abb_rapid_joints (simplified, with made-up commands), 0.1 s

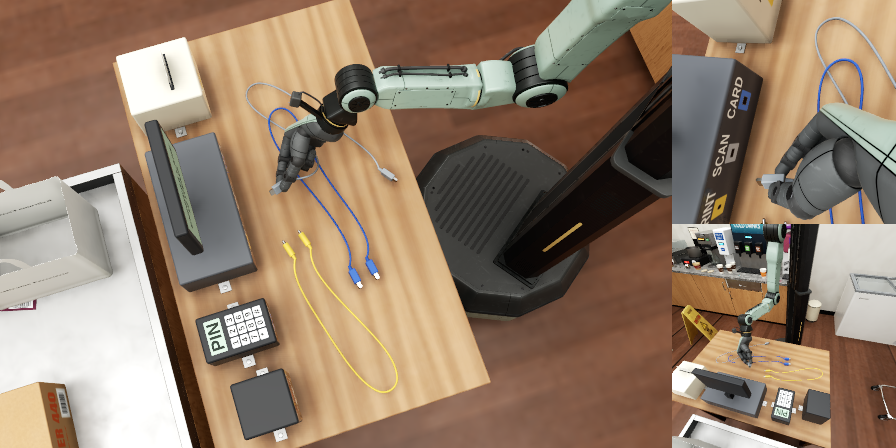R joints -42 4 96 16 -68 98, 431 453 74, -18 88 -44, 59 -27 -76, 0, tips 20 42 148, 22 68 150, 8 54 76, -14 51 68. Torso joints 786. Base. Camera 86 752 1423, 15 -21 -97, -81 -59 0
MoveAbsJ [-42.2,4.3,95.9,16.2,-68.4,98.0], v10, fine, tool0;
g_MoveTo 0.0;
Set_thumb [19.8,42.4,148.1];
Set_index [21.9,68.3,149.6];
Set_middle [8.4,53.6,76.2];
Set_ring [-13.5,51.3,67.7];
Set_torso [785.7];
Set_base [0.0,0.0,0.0];

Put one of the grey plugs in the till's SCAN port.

MoveAbsJ [-38.7,8.0,90.9,25.5,-75.0,105.7], v400, fine, tool0;
Set_thumb [20.8,53.4,144.4];
Set_index [23.7,57.8,145.8];
Set_middle [8.3,53.6,76.0];
Set_ring [-13.5,51.1,68.0];
Set_base [-0.1,0.0,0.0];
